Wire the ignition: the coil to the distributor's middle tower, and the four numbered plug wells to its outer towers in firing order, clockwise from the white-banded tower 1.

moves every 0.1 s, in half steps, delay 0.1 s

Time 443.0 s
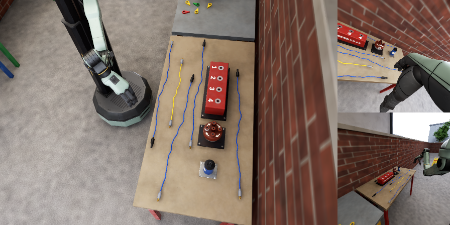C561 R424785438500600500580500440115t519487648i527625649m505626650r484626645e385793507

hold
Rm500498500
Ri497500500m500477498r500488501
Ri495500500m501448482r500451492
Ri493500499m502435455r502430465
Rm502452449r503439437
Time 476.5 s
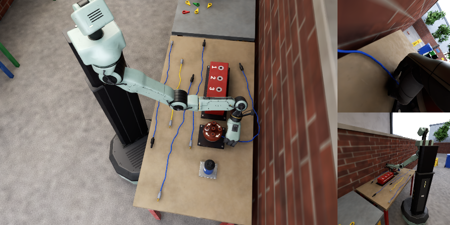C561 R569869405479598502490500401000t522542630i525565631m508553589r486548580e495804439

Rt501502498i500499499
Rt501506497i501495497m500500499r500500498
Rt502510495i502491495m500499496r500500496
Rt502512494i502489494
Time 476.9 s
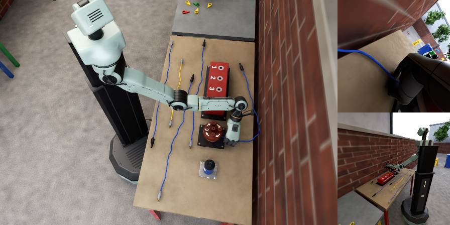C561 R569869405479598502490500401000t522542629i525564631m508553589r486548579e495804439

Rm500500496r500500496
Rt501508496i501493496m500500496r500500497
Rt501506498i501495498m500500496r500500497
Rm500500496r500501497
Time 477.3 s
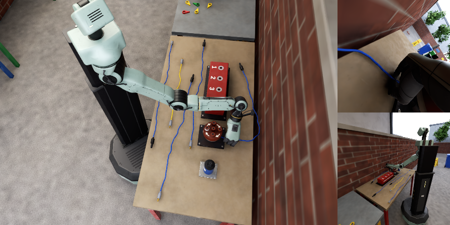C561 R569869405479598502490500401000t522543629i525563630m508552583r486548574e495804439

R502500500m500500496r500501497
R508498497500494498500m500500496r500501497
R516498496499486494500t501506497m500500496r500501497
R523498493501480490500m500501497r500501497
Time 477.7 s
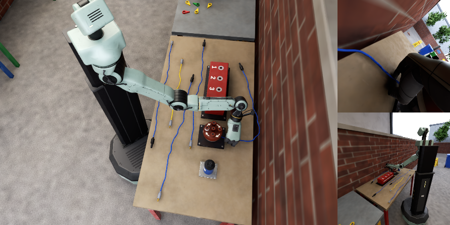C561 R571869404480598501493500400000t522543629i525564631m508552578r486550570e495804438

R529494490501476490500r500501498
R529494488501472492500m500502499r500502498
R527494490501470494500
R525494490499468494500t501507497
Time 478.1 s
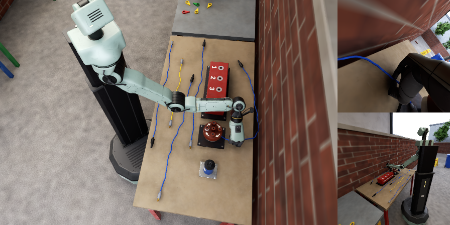C561 R577868402486599499512501401000t522543629i525563631m508554576r486551567e491807438

R523494489499468494500t501506497
R521496489500470498500t501507497i501494497
R518496487500470500500t501506497i501495497
R516498487498468502500
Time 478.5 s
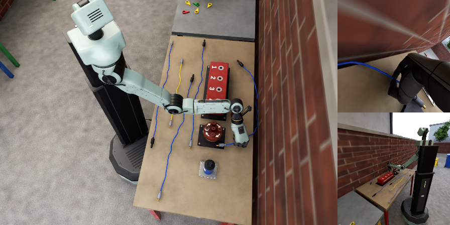C561 R582867399489599496535500406000t522543629i525563631m508554576r486552567e488810436

R514496486498468502500t501507497
R514496486498470502500t501508497i501494497
R512496486498470502500t501507497i501495497
R509498480497470505500i501494497
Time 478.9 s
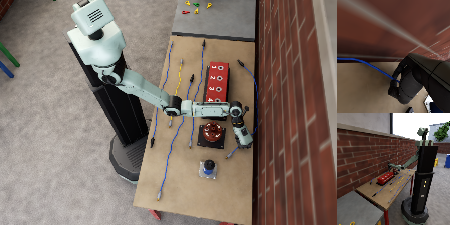C561 R585866396488599492557500418000t522543629i525563631m508554576r486552567e486812434

R504500475495470505500
R502500473493470505500t501506498i501495498
R500500474491470507500t501507497i501494497
R500500472491470507500t501508496i501493496
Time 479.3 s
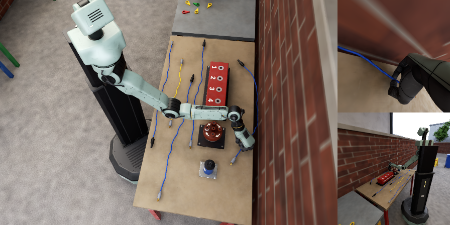C561 R586866391486598484574500433000t522543629i525564631m508554576r486552567e484813431

R500502470493472505500t501509496i501492496
R495504464491476505500t501510495i502491495
R490506457489478508500t501511495i502490495
R487508455487478508500t501512494
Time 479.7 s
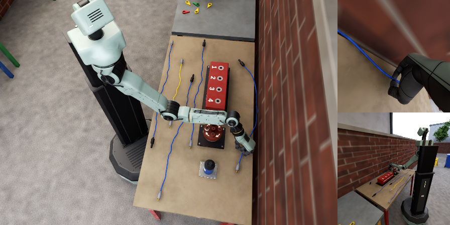C561 R586866383485595474586500450000t522543629i525563630m508554576r486552567e482814428

R485510454487480506500t501510495i501491495
R486508458488484504500t501511494i502490494
R487506464490490503500t501510495i502491495
R490504475494494503500t500507497i500494497
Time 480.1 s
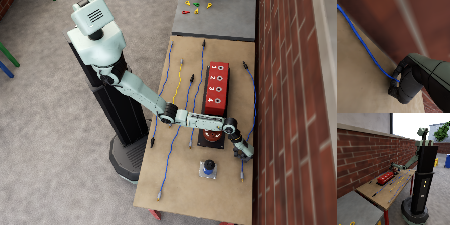C561 R583868373485592463592500462000t523543629i528563630m508554576r486552567e480816425

R495502482496496501500t500506497
R497502490i499495498
R497502496i501495498
hold
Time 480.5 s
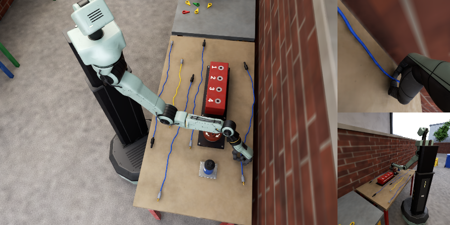C561 R582868369485591461593500464000t522543629i525563630m508554576r486552567e478816424

hold
hold
Rt501506498
Rt500502498i500501499m500499503r500499503
Rt500495499i499510500m500498509r500499506
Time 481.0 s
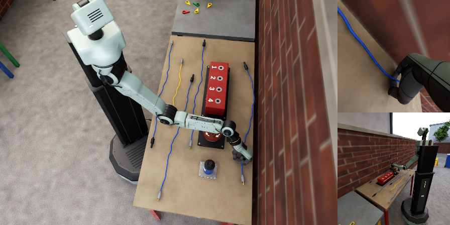C561 R582868369485591461593500464000t522543629i525563630m508554576r486552567e478816424

Rt500489501i498516500m500500509r501496509
Rt501489502i498516501m500498509r500499507
Rt500493500i498513500m499500507r500499506
Ri498508500r500500504
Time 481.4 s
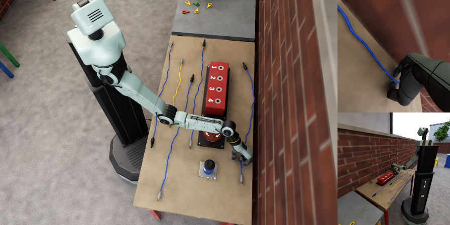C561 R582869369485591461593500464011t522535629i524577630m508553585r487549576e478816424

Rm500501502r500499503
R500498498
R498496486i500500501
R496490472i500497500
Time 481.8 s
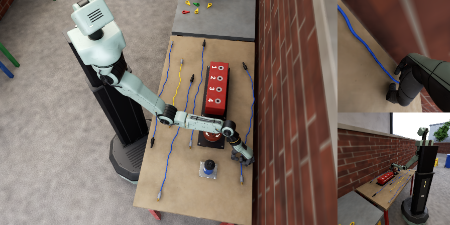C561 R582869369485591461593500464017t522532628i522584630m508553590r486549580e478817424

R494480462500498500500i500496500
R496468456498496500500
R496456446496488499500i500498500
R499448437493478497500
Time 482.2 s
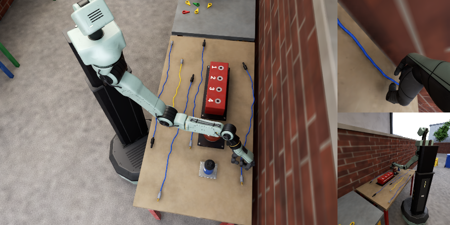C561 R581864362485590460594500466016t522532628i523581630m508553590r486548580e478815420

R501452437492472497500
R501462441492472497500
R501482451493474497500
R501498464493478497500
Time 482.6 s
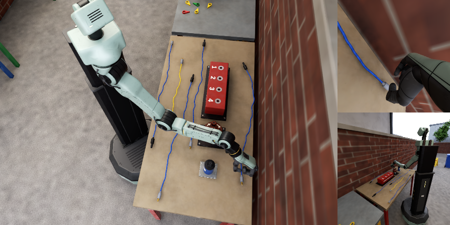C561 R581854348495588453599497484015t522532628i523580630m508553590r486548580e477814413

R501514478496486499500
R501522490498494498500
R499516496
R500508500
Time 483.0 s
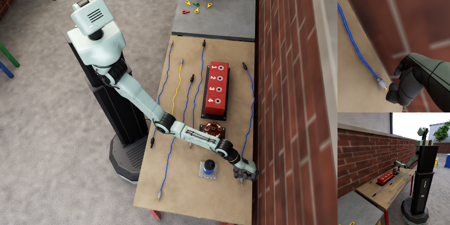C561 R582856342502587450600495496015t522532628i523580630m508553590r486548580e476814410

R500502500
hold
hold
R496514503492502501500
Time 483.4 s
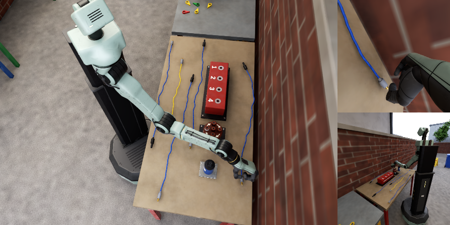C561 R582857342503586450600495496015t522532628i523580630m508553590r486548580e475814410

R495528505486506502500
R493544507486506502500
R495548505488504502500
R496538503
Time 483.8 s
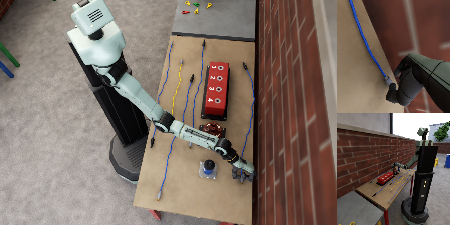C561 R580864343499582443600496493015t522532628i523580630m508553590r486548580e474816413

R500522500498502498500
R500510500
R498504500500500500500
Rt501500501
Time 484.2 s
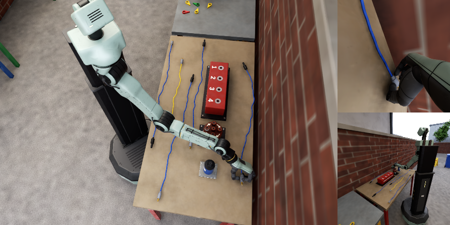C561 R580868343499581441600495492015t522532628i523580630m508553590r486548580e474817414

hold
Rt501500501i500498500
Rt501504500i501495500
R500502500
Ri500495500
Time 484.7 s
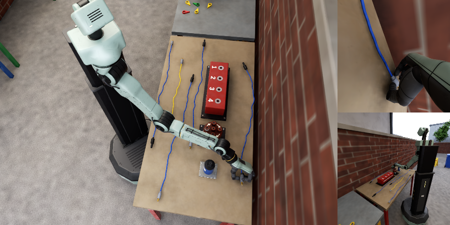C561 R580868343499581441600495492012t522534628i523577630m508553590r486548580e474817414

Ri500495500
Rt500502500
Rt500502501i501495500
Rt500498501i500499500
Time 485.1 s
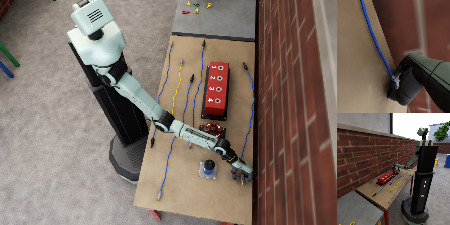C561 R580868343499581441600495492007t522537628i524573631m508553590r486548580e474817414

Rt501510495i502489494m500500498r500500498
Rt503522488i505479486m500499496r500500496
R500500500t505531481i507472480
R500490500t504526486i506476484m500500496r500500496
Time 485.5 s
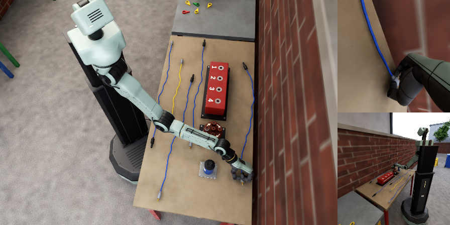C561 R580868343499581441600495492004t522539627i524571630m508552587r486549577e474817414

R498476502t503524488i505477486m500500496r500500497
R495458509504502497500t502520490i504480488m500500496r500500497
R491448522509504495500t502515493i503484491m500500496r500501497
R485446533521506491500m500500496r500501497
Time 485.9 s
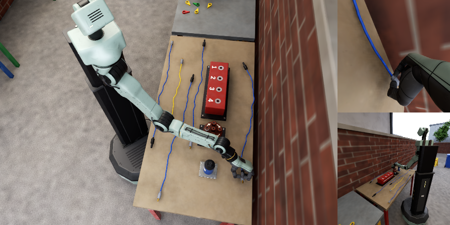C561 R580862344500582443599494491003t522540627i525571630m508552582r486549573e473818415

R480450541530508487500t503518491i504481489m500500496r500501497
R476452544532510485500t503521489i505479487m500500496r500501497
R476456544534512485500t503524487i505476484m500501497r500501497
R474462546534512487500t504527484i506473481r500501498
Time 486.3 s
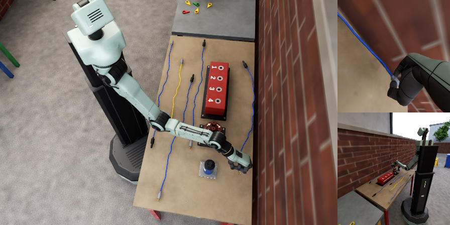C561 R575852354506592461598487483003t522540627i524571630m508552577r486550569e468821416

R475464548534510487500t505530482i507471479m500502499r500502498
R475466550534510485500r500501499
R475466548534510485500
R473468548534512485500
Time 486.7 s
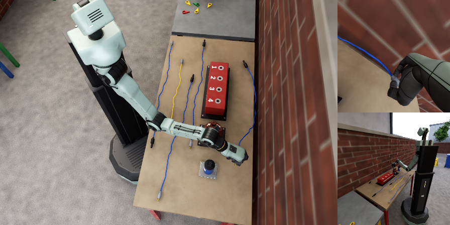C561 R570844366514598484594481471003t522540628i524571630m508554576r486552567e463824418

R475470550536512485500
R475472550536510485500
R473474550534510485500
R473474550534510485500
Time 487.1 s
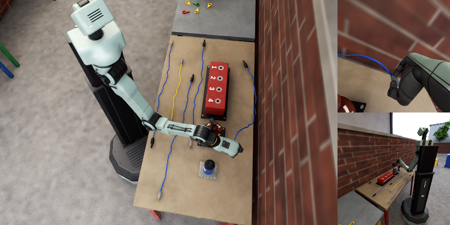C561 R565837378526596508589479458003t522540628i524571631m508554576r486552567e456828420

R473476550534510485500
R473478552534510485500
R473478552534510485500
R473480552534510485500
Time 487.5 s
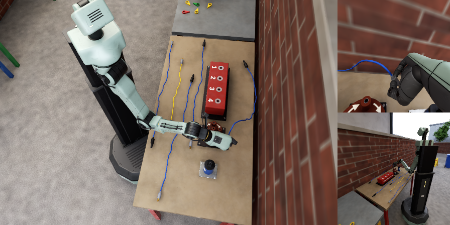C561 R559832390538588528582481446003t522540628i524571631m508554576r486552567e448832424

R473482552534510485500
R471484553534510485500
R472486555534508485500
R474488554534508485500
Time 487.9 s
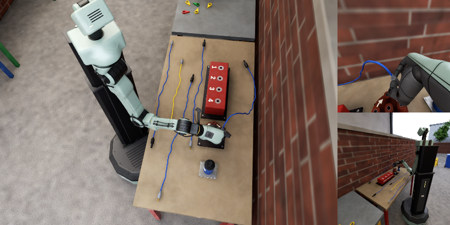C561 R554827403551573545576487436003t522540628i524571631m508554576r486552567e438835431

R474490554534510485500
R475496550530508485500
R478502546525506488500
R483510537513504494500
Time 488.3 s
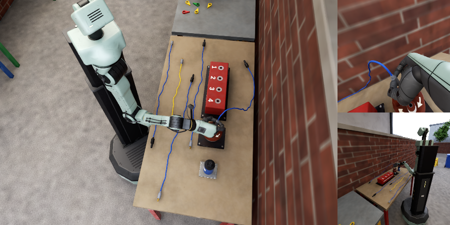C561 R549825415561555557570495429003t522540628i524571631m508554576r486552567e425838438

R490516526
R496512513
R499506504
R500504500502500500500t505527483i507472479
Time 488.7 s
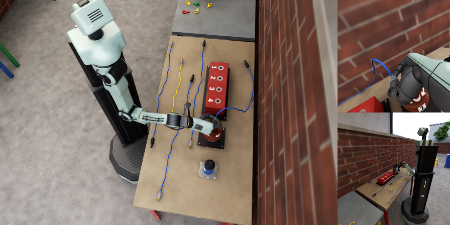C561 R547827420563552558569497428003t522540628i524571631m508554576r486552567e419838442

Rt504524486i506475482m500500498r500501499
Rt503520490i505478486m500501497r500501498
Rt502516492i504482489
Rt502512495i503485492
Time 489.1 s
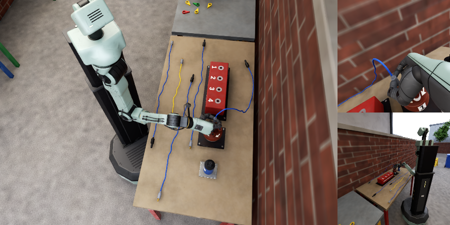C561 R547827420563551558569497428004t523540628i524571631m508555573r486553566e418838442

Rm500499501
R503508504502502500500m500499502r500500501
R503518508506502501500
R503518506
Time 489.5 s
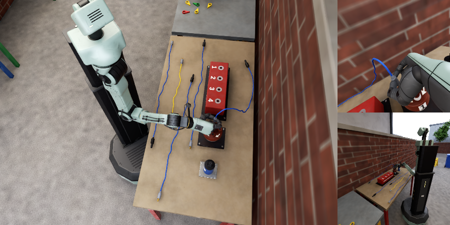C561 R547829420563551558569498427004t523539628i524571631m508554574r486552566e418838442

R502514502
R500510500500502500500
R500508500
R500504500500500500500
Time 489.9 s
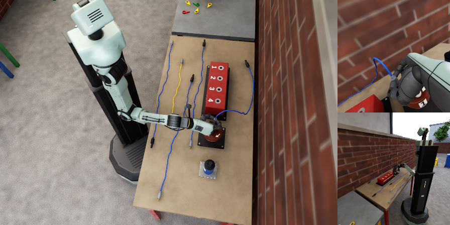C561 R547831421564550559568500427004t523539628i524571631m508554575r486552566e417838443

hold
Rt502516492i504483489m500500501r500499501
Rt502520490i504480487
Rt503523488i505477484
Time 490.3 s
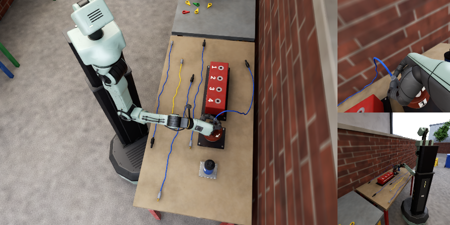C561 R547832421563550559568500427004t523539627i524570630m508554575r486552567e417838443

Rt503526486i506475482
Rt504528484i506473480
hold
R500502500498500500500t505529482i507471478
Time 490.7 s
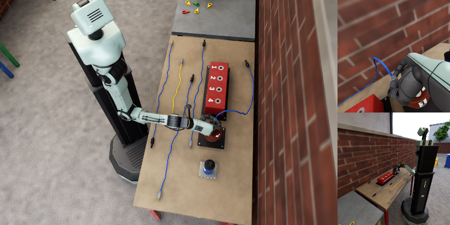C561 R547832421563550559568500427004t523540627i524570630m508554576r486551567e417838443

R496504499493500507500
R494508499488500514500t504529483
R494510499484500516500
R494514499485500518500
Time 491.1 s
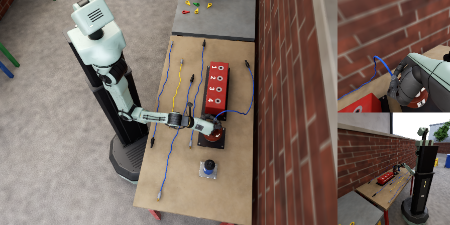C561 R547832421560558555568499427003t524540627i524571630m508554576r486551567e418838442

R492520497483500521500
R490526498483502521500
R492528499490502514500
R492536501497500508500t502529482
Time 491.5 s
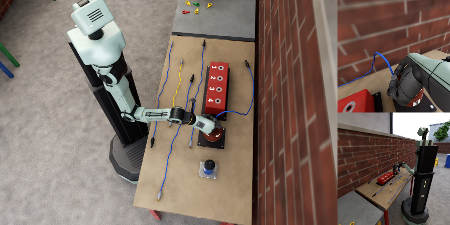C561 R546834420553570547568498426003t525541627i525571631m508554576r486551567e422838441

R490536501
hold
hold
hold
R497506496
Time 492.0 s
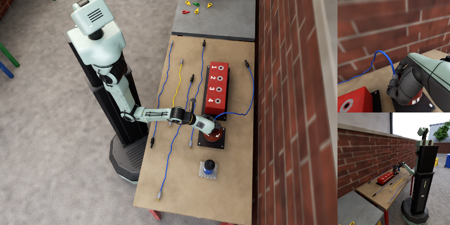C561 R546836420552571546568498427002t526542626i524572631m508554576r486551567e421838441

R501496494
R501494494
hold
hold
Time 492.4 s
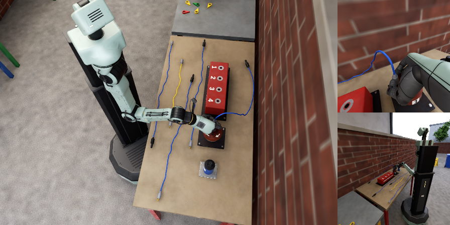C561 R546836420551572547568500427002t525542626i524572631m508554576r486551567e423838441

hold
Rt500515493i503483491
Rt500500499i500499500
Rt500499500i500501500
hold
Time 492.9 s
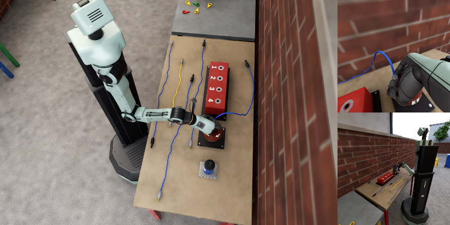C561 R546836420551572547568500427004t525540627i524572632m508554576r486551567e423838441

R500498498t500501499
Rt500500499i500501499
Rt500497500i499505499m500500501r500500501
Rt499492502i499508499m500499506r500498506
Rt498491502m500499507r500497508
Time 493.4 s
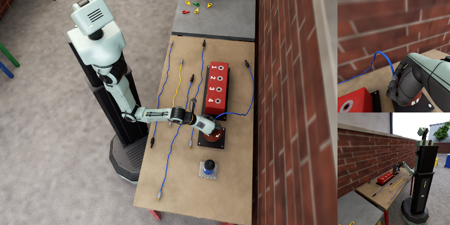C561 R546836420551572547568500426009t525537627i523576631m508554576r486551568e423838440

Rt498495501i500503500m500500507r500497508
Rt498500500m500500507r500499506
Rt499502500i500499500m500499506r500500504
R495498495m500499505r500500503
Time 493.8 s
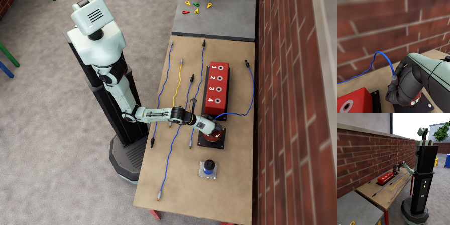C561 R546835420551572547568500427017t523531629i523581631m508553586r486548577e423838440

R486494486t500501500
R481482483r500500501
R484462484
R489440483
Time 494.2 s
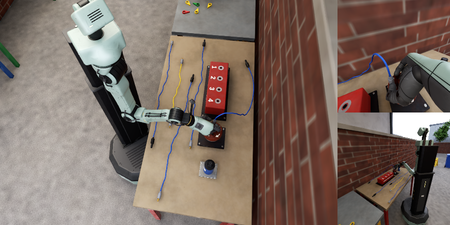C561 R543832417551572547568500427015t522532629i523580630m508553589r486548579e423838440

R493422481
R501412478
R508410475
R517416475
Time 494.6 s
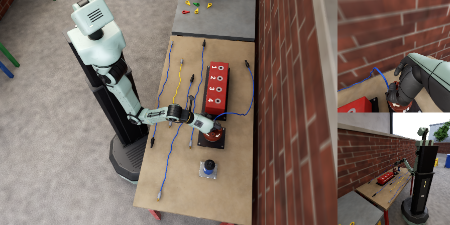C561 R543815412552572547568499426015t522532629i523580630m508553589r486548580e432837435

R521426477
R522444483
R516462487
R509478493
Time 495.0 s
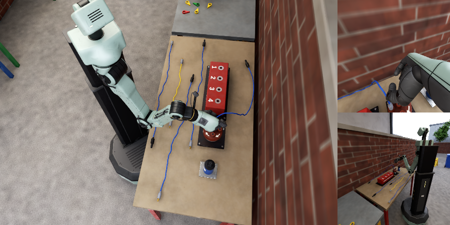C561 R547801408551572547568500427015t522532629i523580630m508553589r486548580e448832426

R504488497
R502496500
hold
hold
hold
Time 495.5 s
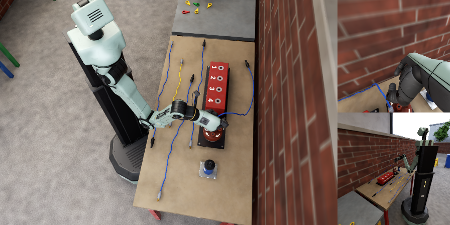C561 R548798407551572547568500427015t522532629i523580630m508553589r486548580e452831424

B500500501
B500500506
B500500513
B500500520
B500500526
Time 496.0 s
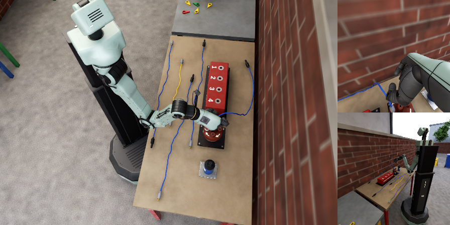C561 R549798410550572548569500428015t522532629i523580630m508553589r486548580e452831425

R500500502 B500500532
B500500538
B500500543
R500500502 B500500548
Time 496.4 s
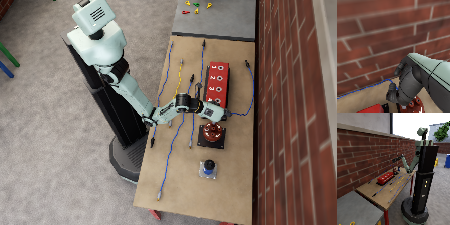C561 R553799424546572552576500435015t522532629i523580630m508553589r486548580e455831429

B500500552
B500500556
B500500560
B500500563
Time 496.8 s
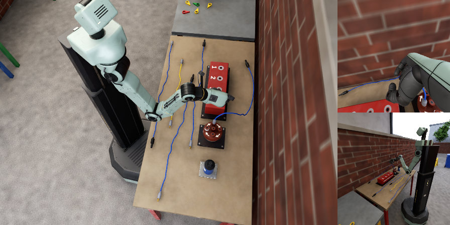C561 R557799447537572559585500447015t522532629i523580630m508553589r486548580e460831437

B500500565
B500500566
B500500568
B500500568
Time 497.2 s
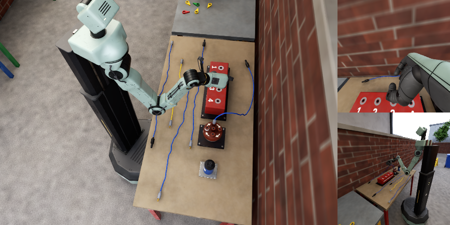C561 R556799477524572565594500465015t522532629i523580630m508553589r486548580e463831448

B500500568
B500500567
B500500565
B500500563
